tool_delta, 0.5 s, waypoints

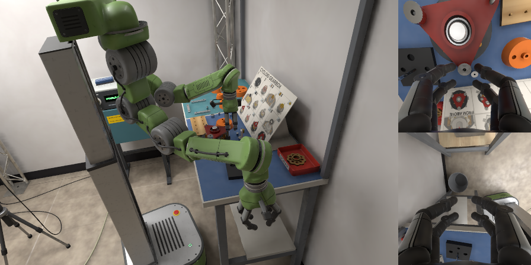R 111 628 453, 10 99 2, -98 10 -15, 25, tips 18 -20 146, 18 21 147, -18 21 147, -18 -20 147. L 84 642 991, 0 100 0, 3 0 100, 33, tips 19 25 147, 18 -24 147, -18 -24 147, -18 24 147. Base. Camera 759, -6 56 83, 99 11 0

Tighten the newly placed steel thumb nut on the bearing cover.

R500500500500500500500i500500500m500500500r500500500 L498503500500500475500t500499500i500500500m500500500r500500500 B500500500
